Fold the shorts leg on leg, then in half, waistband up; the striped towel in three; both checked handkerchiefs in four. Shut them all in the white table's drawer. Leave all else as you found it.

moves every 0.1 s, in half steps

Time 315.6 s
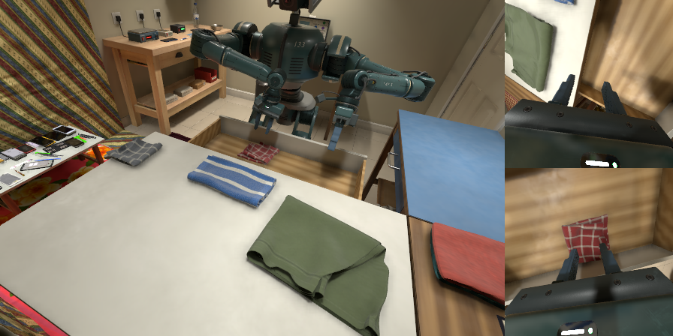C538 R522621468484599502410485541039e464551493 L576604413480589459537546581051e657565462

R437458488491500499500 L480504534509502497500
R434466485493500498500 L476504536509504497500
R431472483493500498503 L475504538509504497500
R428476480494500500500 L471506544511506496500
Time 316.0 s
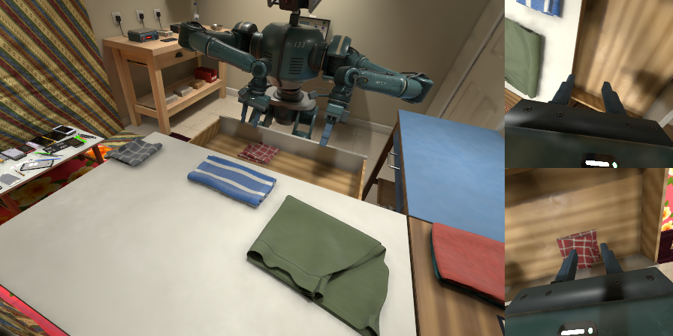C538 R510615465485599497410488542042e452547501 L572605420481592465539540583051e654566459

R423476478494500500500 L464510548511506496496
R419478473494500500500 L459514552511506496500
R418480471493500498500 L455516555513506496495
R420482468493498498500 L452518557513506496500
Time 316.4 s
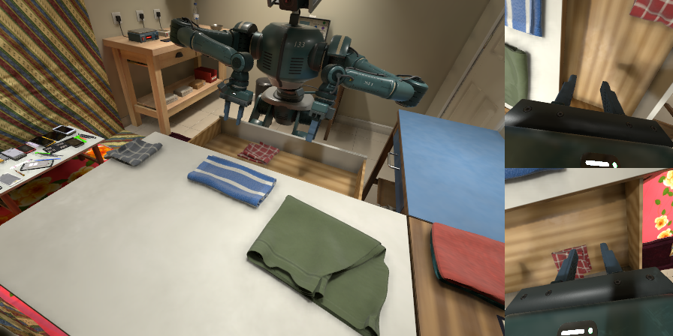C538 R491609459486599491410491542042e442545510 L562608432483595475544530584045e647567454

R417484467492500501500 L447522560511506496500
R416486465492500501500 L445524563511506496500
R416490465492500501500 L445524561511508496500e439510470
R420492464493500498500e479502530 L445526557511508496500
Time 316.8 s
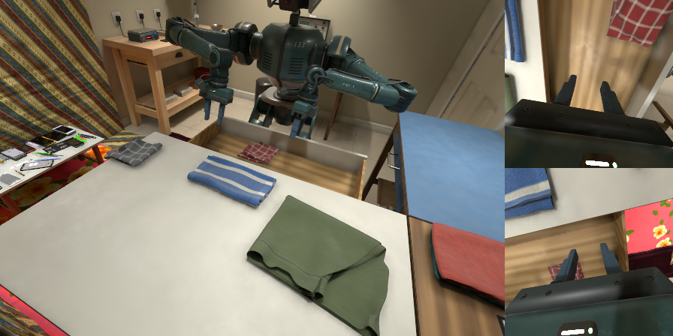C538 R476607453486598487409493542042e436546518 L552612443484597482548523584045e635570447

R422496463494500500500e483502525 L443526555511506496497
R426496462492500501500e489502517 L446526552511506496500
R426502462492498503500 L447528550512506498500
R425504458494500502500 L450532545509506497500
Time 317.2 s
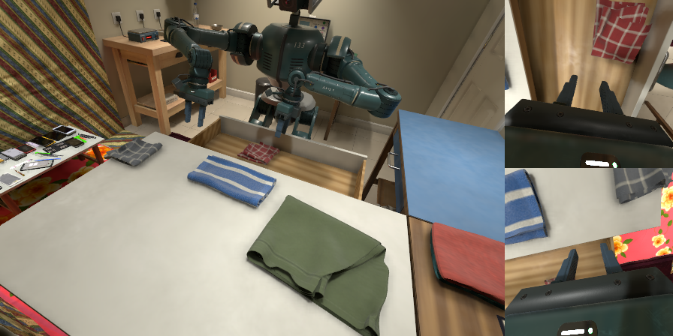C538 R458606444486597481409495542042e433547521 L540619455487599492553514584042e621574443

R426508457494500502500 L453532541508504497500
R428510457494500502500 L454536539505504496500
R430512456492500503500 L453540537505504496500
R429514452492500503500 L453544535505504496500
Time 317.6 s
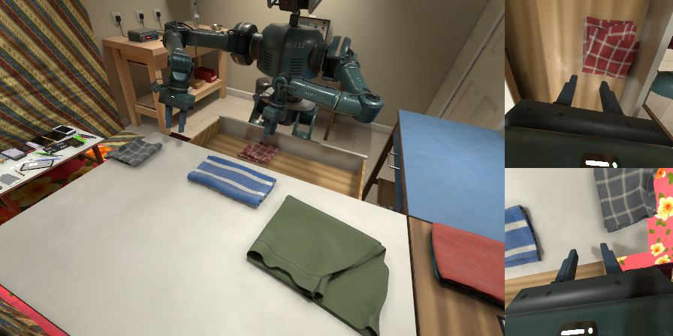C538 R443609435485596477409496542042e433550520 L530626464489599496556509582042e608579442

R429518452492500503500 L455548534506502498497
R431520454494500502500 L456548532506502498497
R438520454494500502500 L459546529506504498500
R446518459494500502500 L466542524
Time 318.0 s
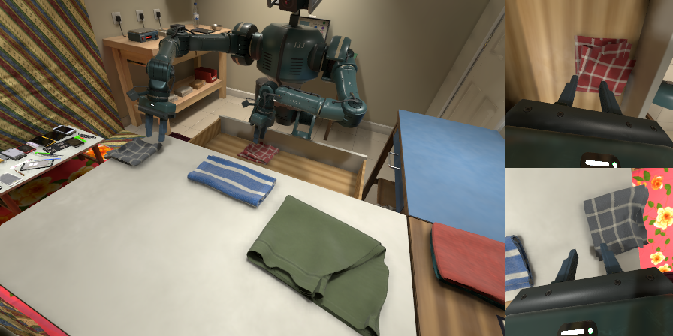C538 R428613426484595474409497542042e436555515 L521636470491600500558505581039e597585443

R459516467 L472534518502502499500
R473510477496500501500 L481522513502502499500
R483506487 L489514506
R492502494 L494506502
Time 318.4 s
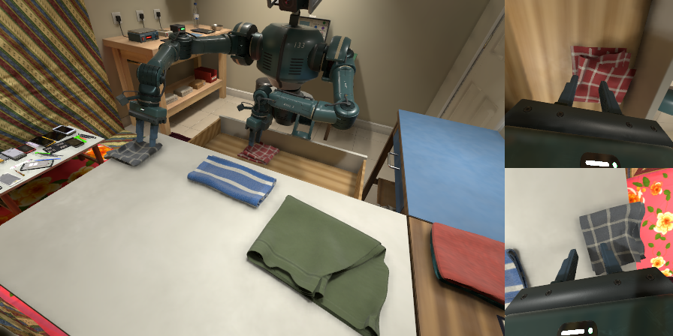C538 R423615422484595472409497542042e439557511 L518640472492600501559504581039e593588445

L498502501500500500500
hold
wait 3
L500498500
hold
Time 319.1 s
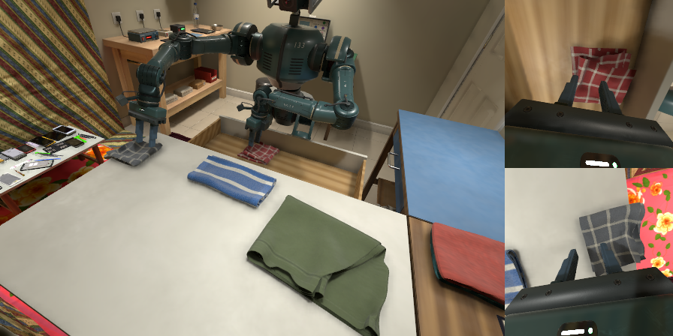C538 R423615421484595472409497542042e439558511 L517641473492600501559504581039e592588445

hold
hold
L498504501
L496506499
L494512496497500499500
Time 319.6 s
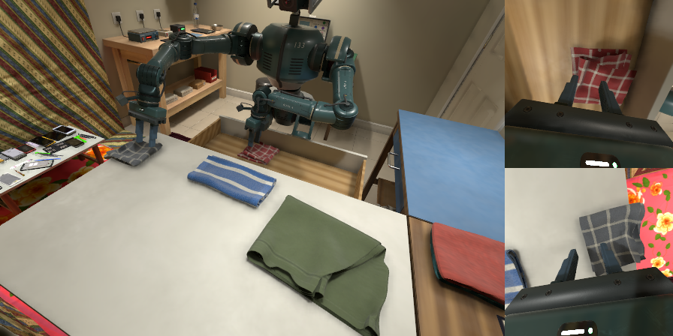C538 R423615422484595472409497542042e439558511 L517641473492600501559504581039e592588445

L491518492496502499497
L491522492
L492524494496502501500
L492524496
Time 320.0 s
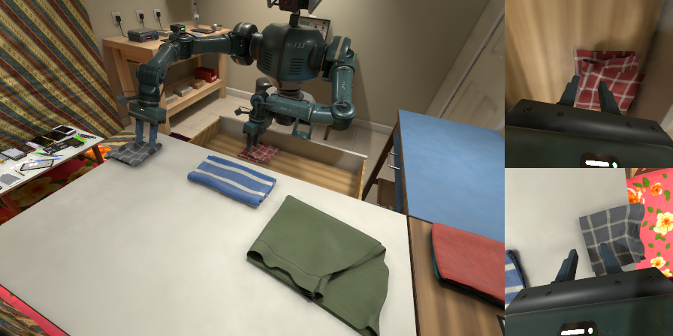C538 R423615422484595472409497542042e439558511 L515645471492600499560506580036e591590446

L492526496
L494526496498500501500
L497526499
L499520498
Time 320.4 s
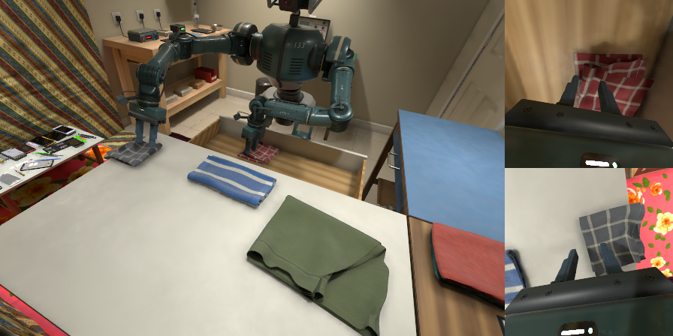C538 R423615422484595472409497542042e439558511 L514651471492600498560507580036e590592447

L499514498
hold
hold
hold
L498502501e497494499
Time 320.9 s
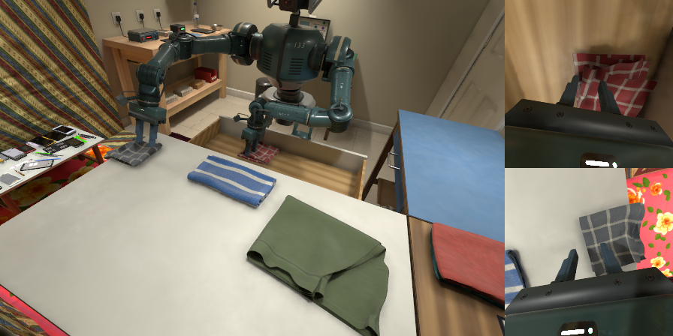C538 R423615422484595472409497542042e439558511 L514652470492600498560507580036e590593447

L498506501
L498510501
L498512501
L496510499
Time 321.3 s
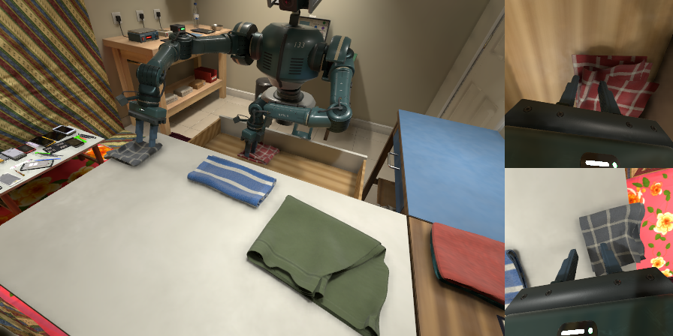C538 R423615422484595472409497542042e439557511 L514654471492600498560507580036e589593447

L496508499
L498504501
hold
L502502499500500500496
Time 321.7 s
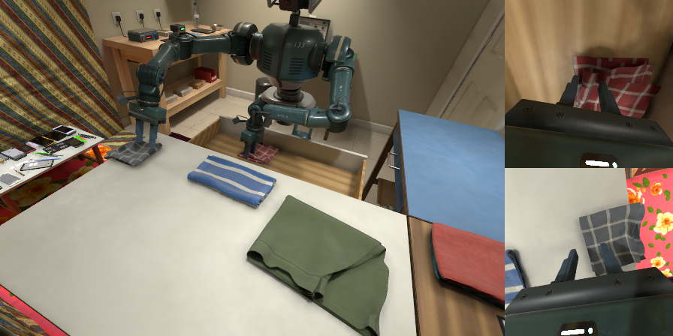C538 R423615422484595472409497542042e439557511 L513655471492600497560507580036e589593448

hold
L500500500500500500496
hold
L501500502500500500497
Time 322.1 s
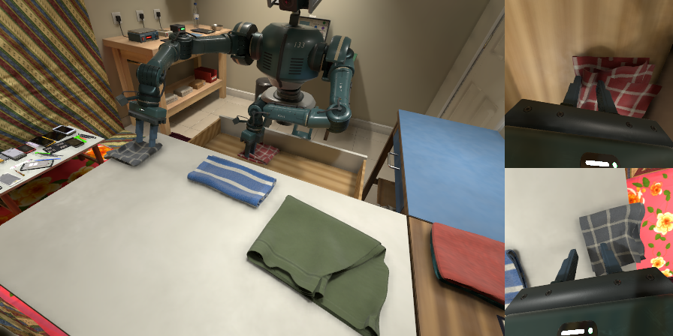C538 R423615422484595472409497542042e439557511 L513655470492600497560507580029e589593448

L500500500
L500500500
L500500500500500500496
hold
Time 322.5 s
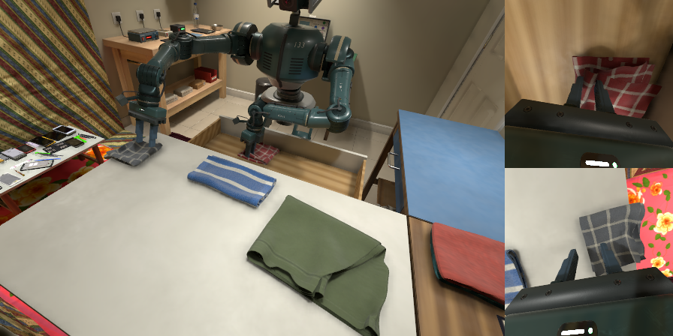C538 R423615421484595472409497542042e439557511 L513655470492600497560507580022e589593448

L500500500500500500496
hold
L500500500500500500496
hold
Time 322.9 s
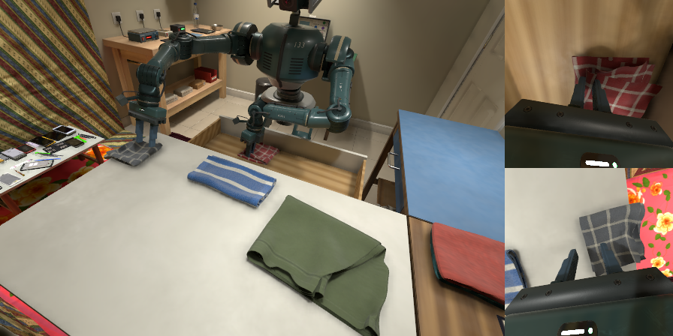C538 R423615422484595472409497542042e439557511 L513655470492600497560507580014e589593448

L500500500500500500497
hold
L500500500500500500497
hold
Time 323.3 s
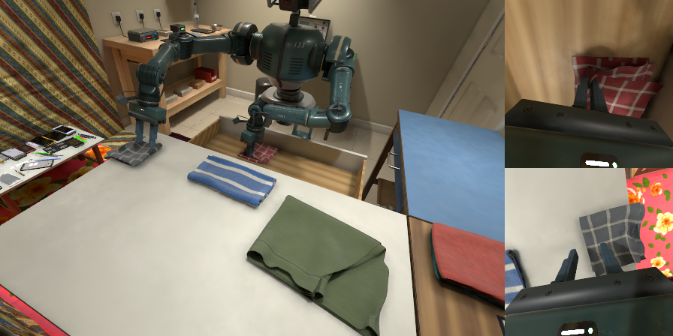C538 R423615422484595472409497542042e439557511 L513655470492600497560507580007e589593448

L500500500500500500497
hold
hold
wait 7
L498496501502498499500
